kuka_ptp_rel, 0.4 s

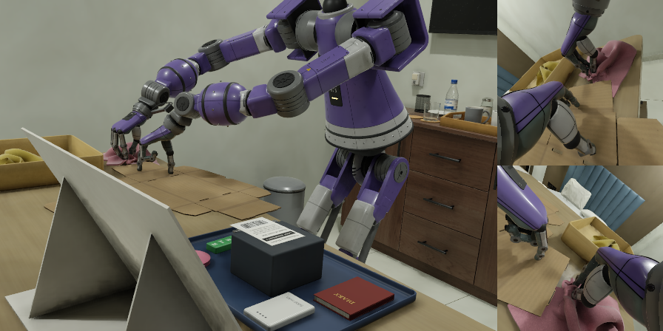R joints 76 62 -78 83 58 -27 24, 567 -351 28, 9 1 -100, 98 17 9, 2, tips 16 30 123, 21 48 125, 4 48 126, -13 47 122. L joints 80 -10 -80 52 40 -46 24, 532 -215 17, 1 -1 -100, -71 70 -2, 54, tips 15 1 124, 15 -93 126, 6 -44 74, -10 -40 66. Torso joints 460. Base. Camera 1157 1148 417, -56 -79 -25, -82 57 4

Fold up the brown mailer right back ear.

R: PTP_REL {A1 -0.18, A2 0.54, A3 0.00, A4 0.25, A5 0.35, A6 0.29, A7 -0.35}
R: GRIP(0.0)
L: PTP_REL {A1 -0.01, A2 0.07, A3 0.00, A4 0.15, A5 -0.07, A6 -0.05, A7 0.08}
L: GRIP(56.9)
L: SET_thumb({thumb_x -0.9, thumb_y 0.4, thumb_z 1.1})
L: SET_index({index_x 0.0, index_y -1.4, index_z -0.8})
